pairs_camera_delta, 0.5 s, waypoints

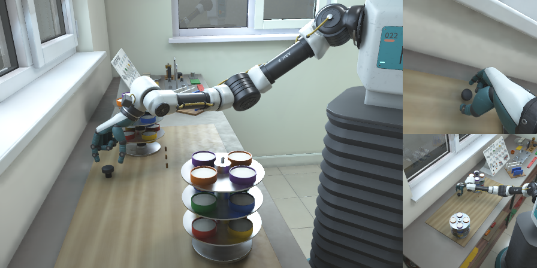R -267 70 1016, -3 99 10, -99 -5 15, 36, tips 15 12 125, 16 82 125, 6 44 74, -10 41 66, -21 39 60. Base. Camera 504, -1 -93 -36

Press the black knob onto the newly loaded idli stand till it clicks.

position x=-8 y=+18 z=+14 rotation rx=+0.5 ry=-1.0 rz=-0.2 grip=-10 thumb thumb_x=+0 thumb_y=+7 thumb_z=+0 index index_x=-1 index_y=-10 index_z=+0 middle middle_x=+0 middle_y=+0 middle_z=+0 ring ring_x=+0 ring_y=+0 ring_z=-1 little little_x=+0 little_y=+0 little_z=-1 | base forward=+0 left=+0 turn_left=+0.0
